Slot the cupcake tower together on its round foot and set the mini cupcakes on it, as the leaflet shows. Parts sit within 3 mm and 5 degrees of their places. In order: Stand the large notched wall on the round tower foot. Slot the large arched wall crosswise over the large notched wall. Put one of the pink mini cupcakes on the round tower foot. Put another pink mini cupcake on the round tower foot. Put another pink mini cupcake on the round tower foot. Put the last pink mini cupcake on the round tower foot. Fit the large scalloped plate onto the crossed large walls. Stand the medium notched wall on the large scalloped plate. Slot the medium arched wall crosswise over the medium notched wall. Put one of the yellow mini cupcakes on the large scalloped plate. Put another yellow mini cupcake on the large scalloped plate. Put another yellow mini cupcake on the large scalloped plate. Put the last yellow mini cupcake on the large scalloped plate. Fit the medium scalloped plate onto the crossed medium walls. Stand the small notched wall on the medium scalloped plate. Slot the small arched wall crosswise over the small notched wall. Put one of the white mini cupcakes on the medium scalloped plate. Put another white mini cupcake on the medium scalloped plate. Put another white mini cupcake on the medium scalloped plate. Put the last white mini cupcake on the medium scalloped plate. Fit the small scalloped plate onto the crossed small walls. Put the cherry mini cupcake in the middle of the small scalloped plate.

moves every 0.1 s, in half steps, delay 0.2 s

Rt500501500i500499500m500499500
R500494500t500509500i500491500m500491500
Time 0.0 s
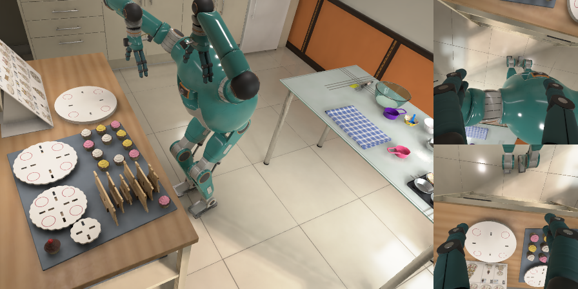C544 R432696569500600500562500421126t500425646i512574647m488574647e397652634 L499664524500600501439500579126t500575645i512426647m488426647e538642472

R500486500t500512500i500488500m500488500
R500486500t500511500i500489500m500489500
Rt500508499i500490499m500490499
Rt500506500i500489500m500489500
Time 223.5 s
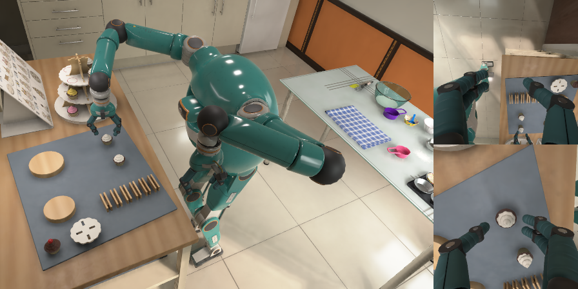C544 R414731496500600500597500524055t500463646i512536646m488535647e414659570 L509678395500600500412500453059t500539645i512462647m488462646e581638386

R500534500
R501522498
hold
hold
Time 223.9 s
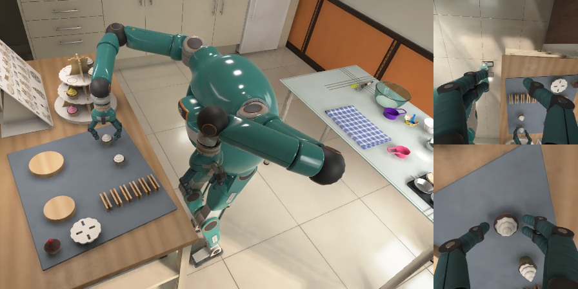C544 R414738496500600500597500524055t500463646i512536646m488535647e414663570 L509678395500600500412500453059t500539645i512462647m488462646e581638386

Rt500504500i500496500m500496500
Rt500512500i500488500m500488500
Rt500512500m500488500
Rt500502499i500499500m500498500
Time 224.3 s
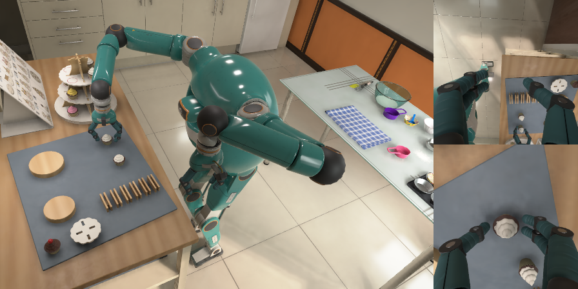C544 R414739496500600500597500524054t500464646i512535646m488535647e414664569 L509678395500600500412500453059t500539645i512462647m488462646e581638386

Rt500502499i500499500m500498499
Rt500504499i500498500m500496499
hold
hold
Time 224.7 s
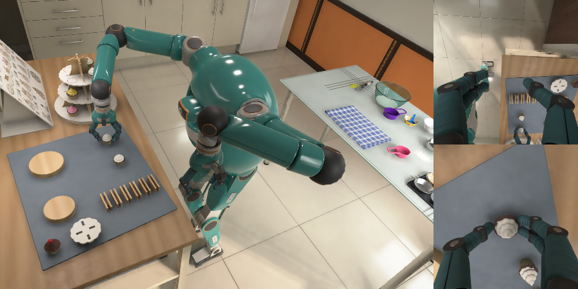C544 R414739496500600500597500524039t500471645i512528646m488528647e414664569 L509678395500600500412500453059t500539645i512462647m488462646e581638386

hold
R500472500
R499442502
R499414502
R496402507e507446511
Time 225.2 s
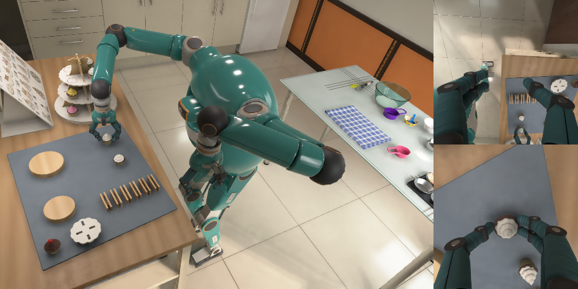C544 R414737496500600500597500524037t500473645i512527647m488527647e414663570 L509678395500600500412500453059t500539645i512462647m488462646e581638386

R486394517501496498500e512442520
R476398529501490498500
R461408543500478500500
R453426557500468500500
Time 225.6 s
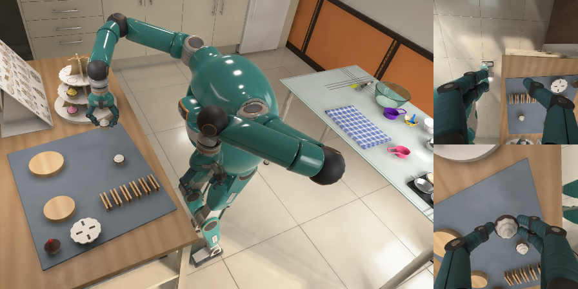C544 R413717498500600500597500525037t500473645i512527647m488527647e416652573 L509678395500600500412500453059t500539645i512462647m488462646e581638386

R445432566500464500500
R441438571501464498500
R439442574503464500500
R438442571502464501500
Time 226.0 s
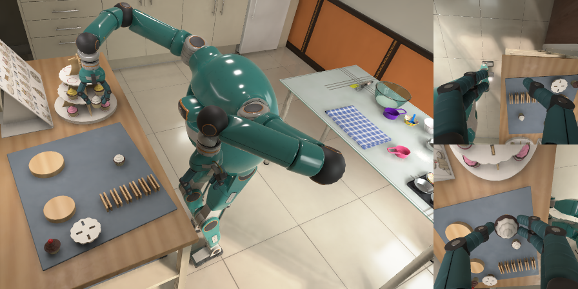C544 R403700509500600499590500544036t500473645i512526647m488527647e419645583 L509678395500600500412500453059t500539645i512462647m488462646e581638386

R438442571502464501500
R439440574500464500500
R439442574500464500500
R439442574502464501500
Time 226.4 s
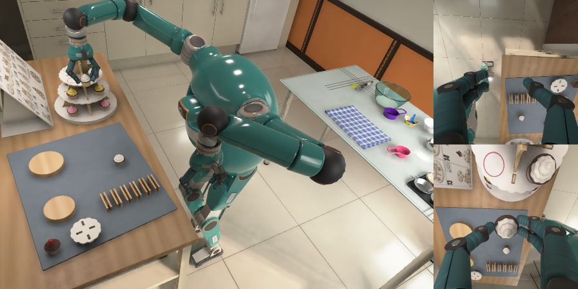C544 R392689523500600500577500564036t500473645i512526647m488527647e423643591 L509678395500600500412500453059t500539645i512462647m488462646e581638386

R440442572502466501500
R440444572502464501500
R441452571502462501500e503472487
R444466565502464501500e503472484
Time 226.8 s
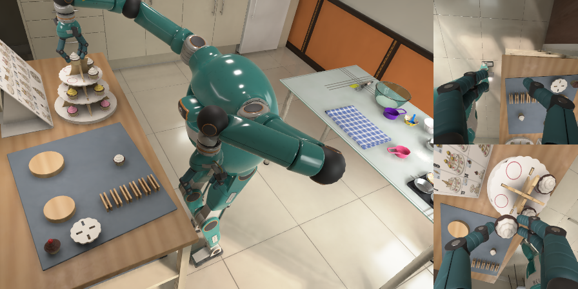C544 R378676539501600500558500582036t500473645i512526647m488526647e425640593 L509678395500600500412500453059t500539645i512462647m488462646e581638386

R453494554500470503500
R463528542502478501500
R477556528
R489574514
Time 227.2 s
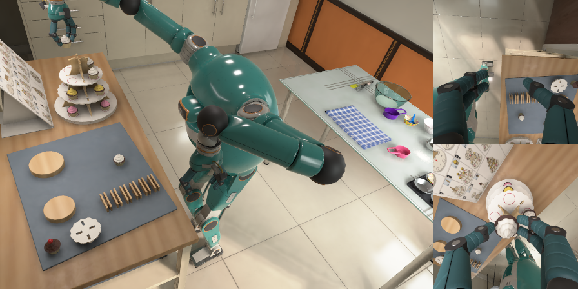C544 R365668554501600500533500595036t500473645i512526647m488526647e425636590 L509678395500600500412500453059t500539645i512462647m488462646e581638386

R496580505
R499578502
R500572497
R500560500
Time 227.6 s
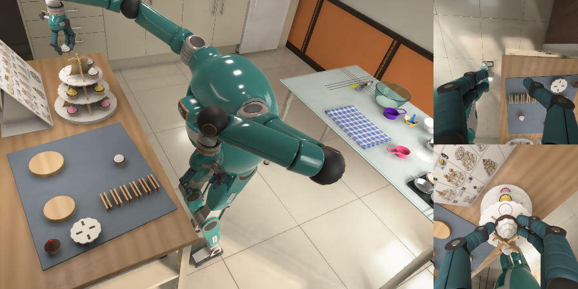C544 R362682559500600500528500596036t500473645i512526647m488526647e425642594 L509678395500600500412500453059t500539645i512462647m488462646e581638386

R500534500
hold
hold
hold
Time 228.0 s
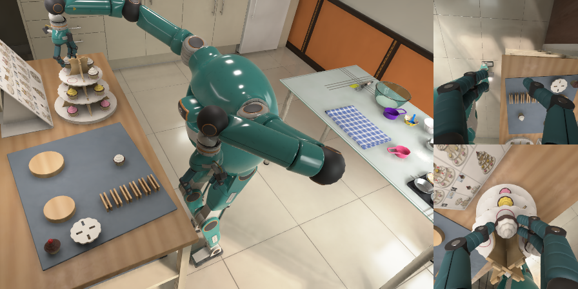C544 R362694559501600500528499596036t500473645i512526647m488526647e425646597 L509678395500600500412500453059t500539645i512462647m488462646e581638386

R498508499
R497514500
R497518500
R500514500
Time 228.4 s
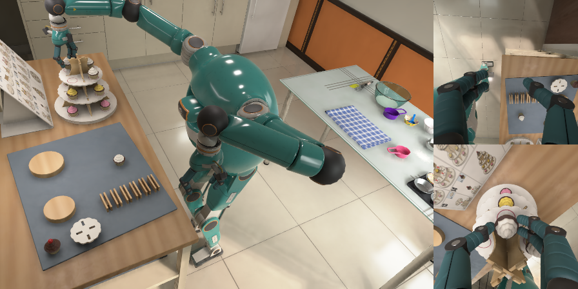C544 R362695558500600500528500596036t500473645i512526647m488526647e425646597 L509678395500600500412500453059t500539645i512462647m488462646e581638386

R500508500
R500502500
hold
hold
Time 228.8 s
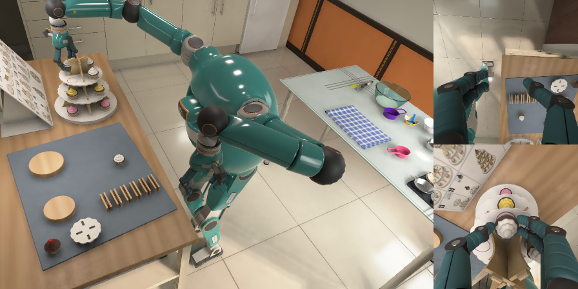C544 R362698558500600500528500596036t500473645i512526647m488526647e425647597 L509678395500600500412500453059t500539645i512462647m488462646e581638386

Rt500502500m500499500
Rt500499500i500499500m500499500
Rt500498500i500502500m500502500
Rt500497500i500503500m500503500
Rt500496500i500505500m500505500
Rt500494500i500507500m500506500
Ri500505500
Rt500496500
